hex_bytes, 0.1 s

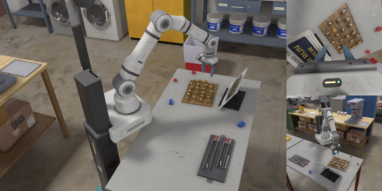R 320 1049 1549, 0 100 0, -64 0 77, 55. Base. Camera 1244, -5 61 79, 100 9 0

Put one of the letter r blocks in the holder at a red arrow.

7A27DB8F38038017F5B2D800800800
